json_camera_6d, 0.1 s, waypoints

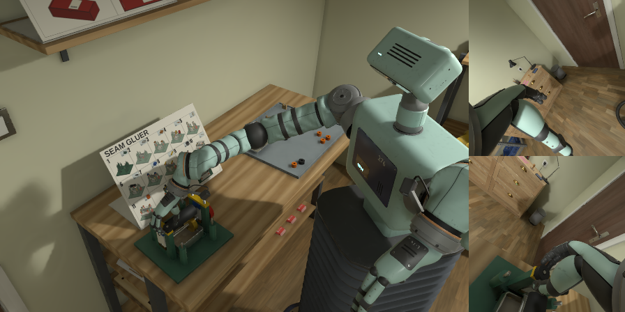R -194 207 1101, 0 79 62, -81 36 -45, 30, tips 12 18 105, 20 60 105, 5 60 105. L 223 210 574, 0 79 61, 84 -34 43, 81, tips 13 10 103, 18 -89 104, 3 -90 105. Base. Camera 992, 0 -79 -61
{"right": {"position": [-0.194, 0.207, 1.101], "rotation": [0.580, 0.501, -0.642, -0.814, 0.362, -0.454], "gripper": 0.030, "thumb": [0.012, 0.018, 0.105], "index": [0.020, 0.060, 0.105], "middle": [0.005, 0.060, 0.105]}, "left": {"position": [0.223, 0.210, 0.574], "rotation": [-0.548, -0.511, 0.662, 0.837, -0.336, 0.432], "gripper": 0.081, "thumb": [0.013, 0.010, 0.103], "index": [0.018, -0.089, 0.104], "middle": [0.003, -0.090, 0.105]}, "base": [0.000, 0.000, 0.000]}

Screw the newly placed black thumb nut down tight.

{"right": {"position": [-0.195, 0.205, 1.102], "rotation": [0.882, 0.284, -0.377, -0.472, 0.542, -0.695], "gripper": 0.029, "thumb": [0.013, 0.019, 0.105], "index": [0.020, 0.059, 0.105], "middle": [0.005, 0.061, 0.105]}, "left": {"position": [0.222, 0.210, 0.574], "rotation": [-0.548, -0.510, 0.663, 0.837, -0.336, 0.433], "gripper": 0.081, "thumb": [0.013, 0.010, 0.103], "index": [0.018, -0.089, 0.104], "middle": [0.003, -0.090, 0.105]}, "base": [0.000, 0.000, -0.001]}
